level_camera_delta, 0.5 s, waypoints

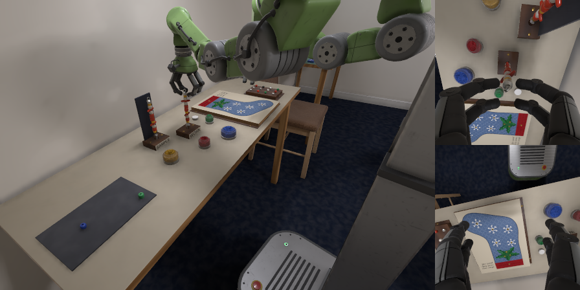R 167 289 948, 0 100 0, -67 0 -74, 126, tips 18 -74 147, 18 74 147, -18 74 147, -18 -74 147. L -125 329 857, 0 100 0, -88 0 48, 23, tips 19 19 130, 18 -19 131, -18 -19 130, -18 19 130. Base. Camera 495, -1 55 83, 100 2 0

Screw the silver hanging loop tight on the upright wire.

R500500500 L487499502500412500487t500493500i500508499m500508500r500492500
